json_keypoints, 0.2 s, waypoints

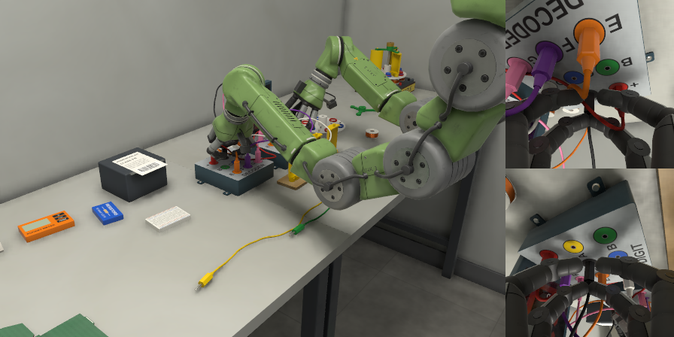R 629 -205 71, 33 42 -84, -85 53 -7, 12, tips 18 -14 131, 18 14 130, -18 5 143, -18 -9 143. L 676 11 71, 47 -31 -83, 52 85 -2, 12, tips 18 14 131, 18 -14 130, -18 -6 142, -18 5 143. Base. Camera -45 869 560, 54 -72 -43, -80 -60 0
{"right": {"points": [588.8, -255.5, 172.6, 642.3, -213.1, 72.6, 615.5, -196.4, 70.4], "thumb": [18.4, -13.7, 130.9], "index": [18.4, 13.9, 130.3], "middle": [-18.4, 5.4, 142.6], "ring": [-18.4, -8.7, 143.4]}, "left": {"points": [619.4, 48.2, 170.2, 683.9, 24.6, 70.6, 667.3, -2.5, 71.3], "thumb": [18.4, 13.9, 130.7], "index": [18.4, -13.9, 130.2], "middle": [-18.4, -5.8, 141.8], "ring": [-18.4, 5.1, 142.6]}, "base": [0.0, 0.0, 0.000]}

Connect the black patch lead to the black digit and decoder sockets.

{"right": {"points": [587.6, -255.0, 153.5, 638.7, -213.4, 52.0, 612.0, -196.7, 50.3], "thumb": [18.4, -13.7, 130.1], "index": [18.4, 14.1, 130.4], "middle": [-18.4, -5.9, 137.5], "ring": [-18.4, 5.5, 138.0]}, "left": {"points": [617.3, 47.6, 148.7, 678.9, 24.7, 47.0, 662.2, -2.5, 48.0], "thumb": [18.4, 14.4, 130.1], "index": [18.4, -14.1, 130.3], "middle": [-18.4, 0.6, 140.3], "ring": [-18.4, -5.5, 138.1]}, "base": [-0.2, 0.0, 0.000]}
